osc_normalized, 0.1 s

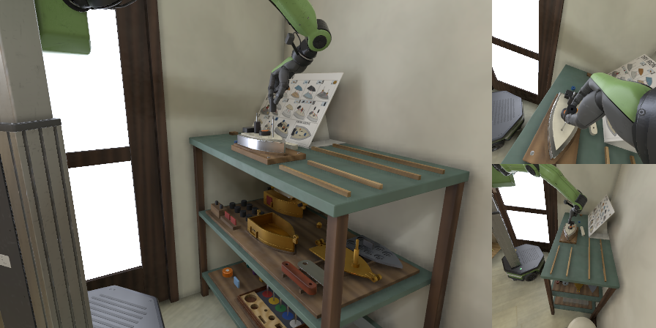R 383 -516 984, -17 23 -96, 68 73 5, 7, tips 16 31 124, 16 62 126, 7 45 63, -10 43 55. Base. Camera -599 -812 1050, 90 36 -26, 37 -93 -1

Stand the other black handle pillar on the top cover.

[-0.001, 0.000, -0.011, 0.007, 0.004, -0.037, 1.00, 0.000, 0.000, 0.000, 0.000, 0.000, 0.000, 0.000, 0.000, 0.000, 0.000, 0.000, 0.000, 0.000, 0.000, 0.000]
